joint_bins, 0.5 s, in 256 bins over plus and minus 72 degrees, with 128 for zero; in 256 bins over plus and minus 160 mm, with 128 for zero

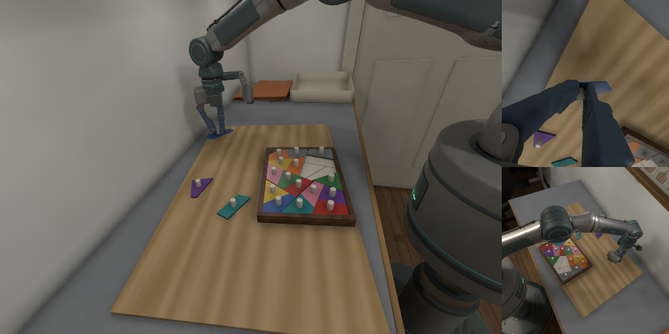R joints -8 64 53 1 62 -127, 763 107 73, 1 1 -100, -71 -70 -1, 12. Torso joints 174. Base. Camera 222 606 428, 52 -62 -59, -80 -59 -8

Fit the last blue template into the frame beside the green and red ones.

126 105 174 128 104 200 24 128 128 128 128
